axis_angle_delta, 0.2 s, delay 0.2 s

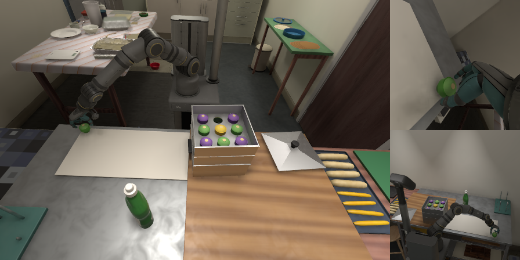R 368 -484 924, -17 -5 -98, 31 -95 0, 38, tips 12 5 105, 12 73 105, 5 36 62. Base. Camera 959 38 1554, -69 2 -73, -2 100 4

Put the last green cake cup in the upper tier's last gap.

position: 0.0 0.0 -0.7; gripper: 3.7; thumb: 0.0 0.1 0.0; index: 0.0 0.0 0.0; middle: 0.0 0.0 0.0
base: 0.0 0.0 0.0
